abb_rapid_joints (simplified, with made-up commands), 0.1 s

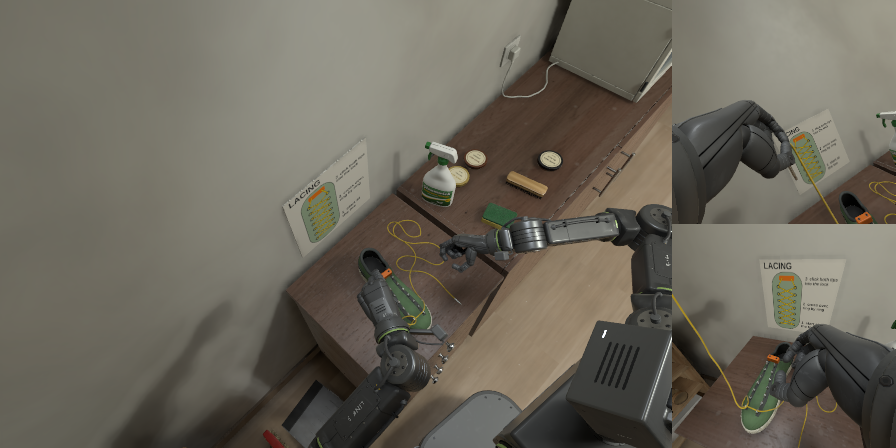R joints 54 62 -59 131 56 -47 79, 461 -89 272, -3 67 -74, 100 8 3, 6, tips 14 26 90, 15 53 92, 5 36 62, -8 34 55, -18 33 50. L joints 73 59 -54 144 34 -70 83, 473 108 442, 55 -41 -72, -79 2 -61, 0, tips 15 -33 91, 16 -43 92, 6 -37 54, -9 -35 48, -18 -34 44. Torso joints 779. Base. Camera 193 322 1295, 46 -22 -86, -59 -80 -10
T_ROB_R: MoveAbsJ [53.9,61.9,-59.0,130.9,56.2,-47.3,79.2], v10, fine, tool0;
T_ROB_R: g_MoveTo 6.4;
T_ROB_R: Set_thumb [14.5,25.9,90.2];
T_ROB_R: Set_index [14.7,53.4,91.5];
T_ROB_R: Set_middle [5.5,36.4,62.4];
T_ROB_R: Set_ring [-8.4,33.7,55.5];
T_ROB_R: Set_little [-17.6,33.0,50.2];
T_ROB_L: MoveAbsJ [72.8,59.2,-53.6,144.0,33.8,-70.4,82.8], v10, fine, tool0;
T_ROB_L: g_MoveTo 0.0;
T_ROB_L: Set_thumb [14.6,-33.4,91.1];
T_ROB_L: Set_index [15.8,-43.3,92.4];
T_ROB_L: Set_middle [5.5,-37.3,54.2];
T_ROB_L: Set_ring [-8.7,-35.3,48.4];
T_ROB_L: Set_little [-17.9,-34.1,44.0];
Set_torso [779.3];
Set_base [0.0,0.0,0.0];

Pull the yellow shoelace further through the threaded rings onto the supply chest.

T_ROB_R: MoveAbsJ [53.9,61.9,-59.0,130.9,56.2,-47.4,79.1], v10, fine, tool0;
T_ROB_R: g_MoveTo 6.6;
T_ROB_R: Set_thumb [14.5,26.6,90.5];
T_ROB_R: Set_index [15.0,53.2,92.2];
T_ROB_R: Set_ring [-8.4,33.7,55.4];
T_ROB_R: Set_little [-17.3,33.1,50.4];
T_ROB_L: MoveAbsJ [72.8,59.2,-53.6,144.0,33.8,-70.5,82.7], v10, fine, tool0;
T_ROB_L: Set_thumb [15.5,-39.2,88.2];
T_ROB_L: Set_index [16.5,-39.0,90.0];
T_ROB_L: Set_middle [5.5,-37.3,54.1];
T_ROB_L: Set_ring [-9.0,-35.6,48.9];
T_ROB_L: Set_little [-17.4,-34.1,44.0];
Set_base [0.0,0.1,0.0];
